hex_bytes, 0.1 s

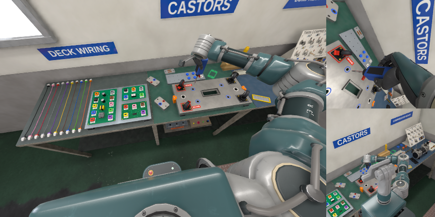R 215 435 549, 48 87 11, -25 2 97, 35, tips 15 22 124, 22 73 125, 4 72 125, -12 72 122, -27 88 110. Base. Head -10 60. Camera 717, 0 87 50, 100 0 0

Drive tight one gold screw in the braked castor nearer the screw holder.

8788487857E48017CAC85800800800800800800800800800800800800800800800800800800800800
